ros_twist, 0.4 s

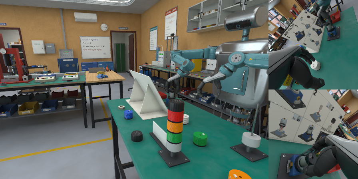R 494 -188 113, 0 1 -100, 79 -61 0, 50, tips 15 14 124, 24 78 125, 6 78 125. L 463 133 164, 0 0 -100, -71 71 0, 60, tips 15 -9 124, 21 -84 125, 4 -84 125. Base. Camera 1084 731 398, -29 -92 -25, -95 31 -2

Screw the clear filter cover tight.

right_twist: {linear: {x: -0.002, y: 0.000, z: -0.001}, angular: {x: 0.00, y: 0.00, z: -1.95}}
right_gripper: {position: 0.034}
right_thumb: {thumb_x: 0.004, thumb_y: 0.001, thumb_z: 0.000}
right_index: {index_x: 0.000, index_y: 0.000, index_z: 0.000}
right_middle: {middle_x: 0.000, middle_y: 0.000, middle_z: 0.000}
left_twist: {linear: {x: 0.000, y: 0.000, z: 0.000}, angular: {x: 0.00, y: 0.00, z: 0.00}}
left_gripper: {position: 0.060}
left_thumb: {thumb_x: 0.000, thumb_y: 0.000, thumb_z: 0.000}
left_index: {index_x: 0.000, index_y: 0.000, index_z: 0.000}
left_middle: {middle_x: 0.000, middle_y: 0.000, middle_z: 0.000}
cmd_vel: {linear: {x: 0.000, y: 0.000}, angular: {z: 0.000}}
